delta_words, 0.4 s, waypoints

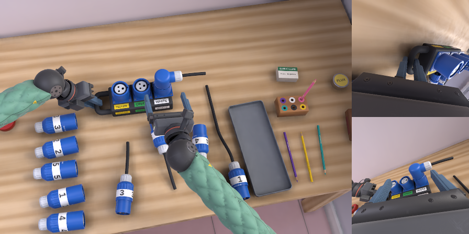R 31 1166 569, -22 25 94, 97 18 18, 102. L -196 1317 617, 54 83 10, 82 -55 14, 17. Camera 1346, 5 92 40, 100 -5 0

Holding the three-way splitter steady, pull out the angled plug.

R right 0 tipaway 0 L left 36 down 2 away 4 tipnear 1 ccw 1 tipleft 1 close 17
